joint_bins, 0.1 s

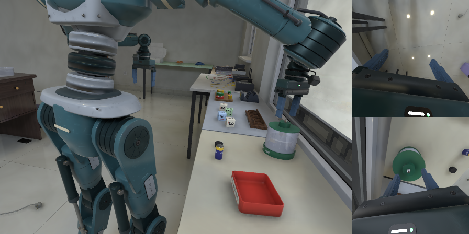R joints 23 60 -26 85 63 -88 -45, 428 -468 158, -1 0 -100, -80 61 1, 56. L joints 47 40 -57 95 59 -94 44, 464 218 168, 0 0 -100, 0 100 0, 110. Torso joints 494. Base. Camera -394 -492 369, 82 48 -33, 52 -85 6

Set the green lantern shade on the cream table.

128 128 128 127 128 128 128 131 128 128 128 128 128 128 128 255 128 128 128 128
